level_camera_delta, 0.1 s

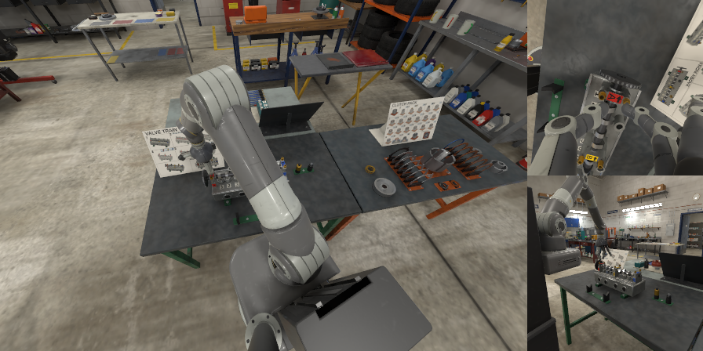R -281 722 554, 0 100 1, -46 -1 89, 20, tips 0 -23 176, 30 123 158, 0 21 178, -30 120 162. Base. Head -26 55. Camera 960, 0 82 58, 100 0 0

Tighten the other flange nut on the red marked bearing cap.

R502497494499446500501t500500500i500501498m500500500r500504496 B500500500 E501500
